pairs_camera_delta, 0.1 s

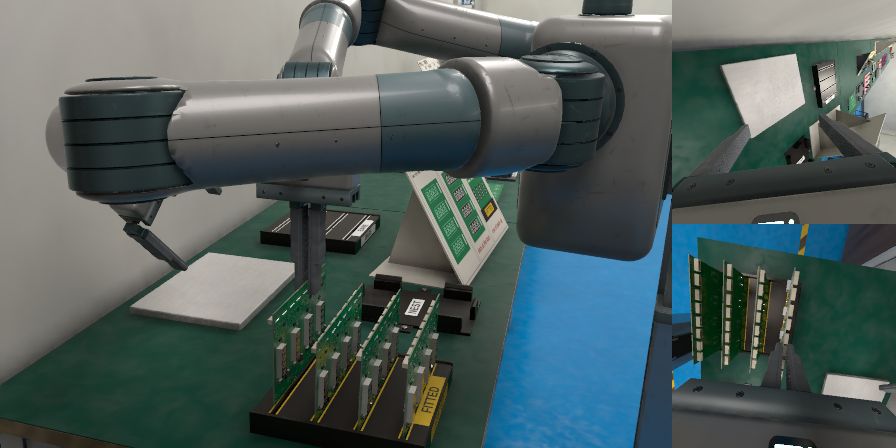R -38 80 950, -1 96 28, -95 -10 29, 8. L -223 2 1109, 31 48 82, 32 -86 39, 128. Base. Camera 516, 1 -95 -30

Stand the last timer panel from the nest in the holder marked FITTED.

R: position x=-1 y=+9 z=+3 rotation rx=-0.1 ry=+0.0 rz=+0.0 grip=-8 | L: position x=+0 y=+0 z=+0
